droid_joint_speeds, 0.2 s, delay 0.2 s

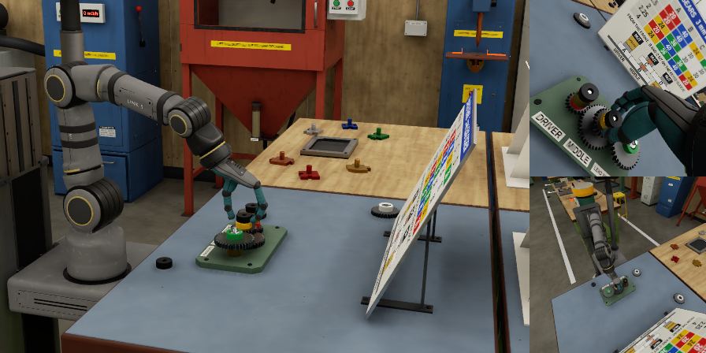R joints 6 -15 -12 116 13 45 -28, 422 -76 69, -3 -1 -100, 100 5 -3, 32, tips 12 17 104, 21 62 106, 5 62 105. Torso joints 358. Base. Camera 818 -1370 558, -25 92 -29, 96 27 1

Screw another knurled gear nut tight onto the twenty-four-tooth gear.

[0.16, 0.98, -0.18, -0.99, 0.43, 1.64, -2.01, 0.60, 0.000, 0.000, 0.000, -0.005, 0.001, 0.000, 0.000, 0.000, 0.000, 0.000, 0.000, 0.000, 0.00]
